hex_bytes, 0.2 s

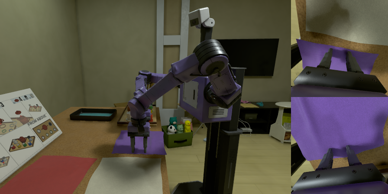R -22 397 873, 0 100 0, -100 0 4, 43. L -32 397 675, 0 100 -1, -100 0 4, 44. Base. Camera 410, 0 22 98, 100 1 0

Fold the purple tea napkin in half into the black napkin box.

8018008007F97F47FE8918058028048007F2800874800800800
